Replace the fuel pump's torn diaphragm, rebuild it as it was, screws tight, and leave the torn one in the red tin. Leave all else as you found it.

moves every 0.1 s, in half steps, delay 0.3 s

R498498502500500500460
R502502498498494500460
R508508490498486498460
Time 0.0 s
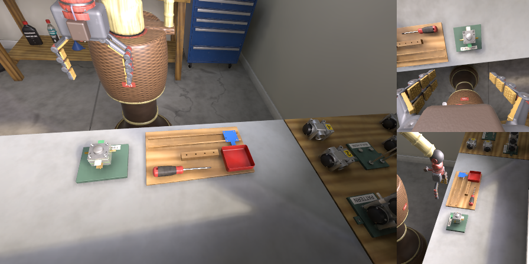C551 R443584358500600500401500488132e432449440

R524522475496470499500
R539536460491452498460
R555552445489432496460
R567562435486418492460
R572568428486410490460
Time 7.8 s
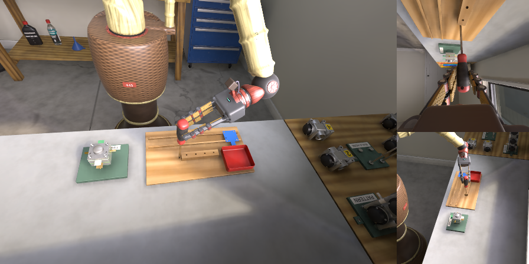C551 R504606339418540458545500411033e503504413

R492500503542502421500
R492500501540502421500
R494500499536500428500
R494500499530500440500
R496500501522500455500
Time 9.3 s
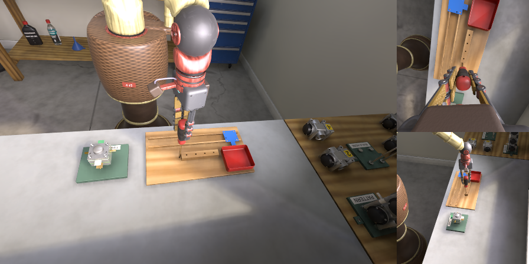C551 R502606338500600500545500411031e462471411

R497438505
R496410503500502500500
R488396502500516500500
R480400502500538500500
R465426500502572500500
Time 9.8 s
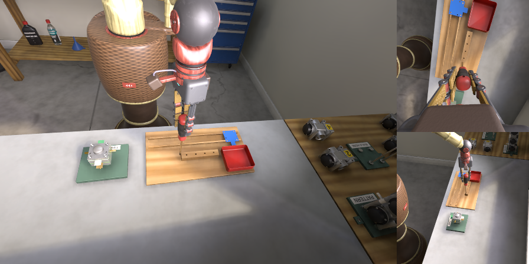C551 R502598338500600500545500411031e460468413

R453456498502598500500
R445482498502614500500
R445492498500618500500
R445498502500620500500
R445496502500620500500
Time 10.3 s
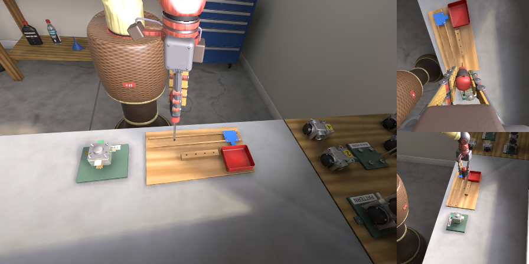C551 R495580338501600500491500400031e454460421

R445496502502620500500
R445496500502620500500
R445498498500618502500
R443498498500618502500
R445496500500620500500
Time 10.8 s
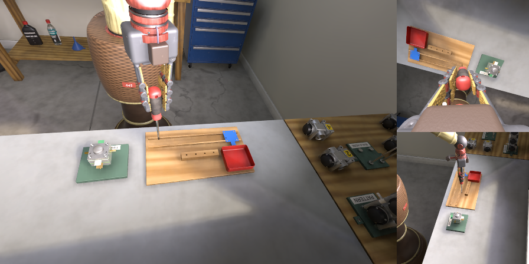C551 R481580337501600500409501459031e448458422

R445494502500620500500
R445494502500620500500
R445496500500620500500
R445498498500620500500
R445498498500620500500
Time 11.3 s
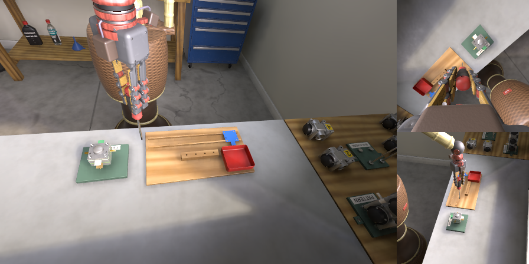C551 R468580337500600500419500559031e443457423

R445496500500620500500
R445496502498620500500
R445496502498620500500
R447498500500616500500
R453506498500602500500
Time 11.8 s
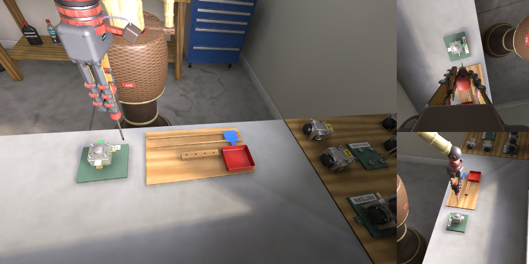C551 R454580336500600500513500599031e437456424

R461516499500582500500
R476524502500550502500
R490522502500522500500
R498514502
hold
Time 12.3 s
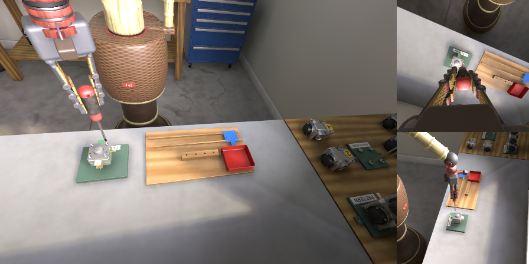C551 R443582335500600500582500558031e433456424

hold
hold
R499500506
R499502508
R499506506
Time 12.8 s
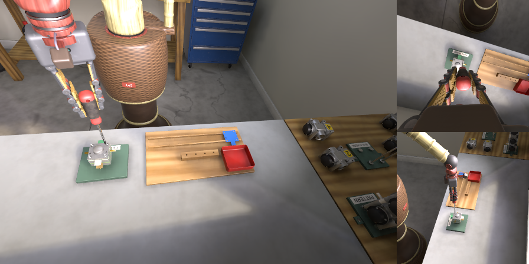C551 R442586335500600500587500549031e433457422

R499506504500492500500
R496506503500452500500
R494502503500406500500
R494502501500378500500
R494502501500372500500
